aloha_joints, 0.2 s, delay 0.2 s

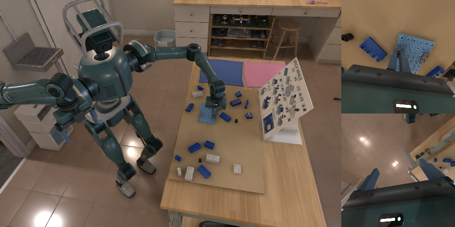R joints -5 127 34 101 -47 104 -150, 339 -340 378, 0 0 -100, 0 100 0, 110. L joints 85 50 -94 82 -92 83 -29, 524 313 37, -1 1 -100, -88 -48 0, 9. Torso joints 391. Base. Camera 968 -531 1008, -48 51 -71, 76 64 -5
[1.487, 0.872, -1.639, 1.432, -1.607, 1.442, -0.511, 0.08, -0.088, 2.209, 0.594, 1.770, -0.827, 1.824, -2.616, 1.00, 0.391, 0.000, 0.000, 0.000]

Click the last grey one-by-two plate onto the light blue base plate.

[1.479, 0.870, -1.640, 1.424, -1.608, 1.433, -0.517, 0.00, -0.091, 2.211, 0.595, 1.768, -0.826, 1.823, -2.616, 1.00, 0.391, 0.000, 0.000, 0.000]
